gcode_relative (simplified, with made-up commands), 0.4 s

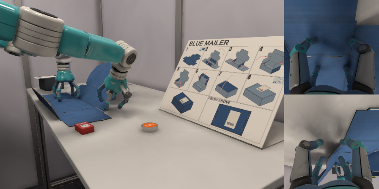R 575 -153 36, -5 49 -87, -73 58 36, 58, tips 0 -36 123, 35 0 123, 0 36 123, -35 0 123. L 479 157 15, 0 1 -100, 68 74 1, 103, tips 0 58 123, 58 0 123, 0 -58 123, -58 0 123. Base. Camera 247 -930 244, 50 84 -21, 85 -52 -2

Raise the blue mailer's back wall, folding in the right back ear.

T1 G91 G1 X-37.9 Y8.2 Z15.9 A-2.0 B-1.9 C-0.2 S58.7
T2 G91 G1 X0.0 Y0.0 Z0.0 A0.0 B0.0 C0.0 S87.2
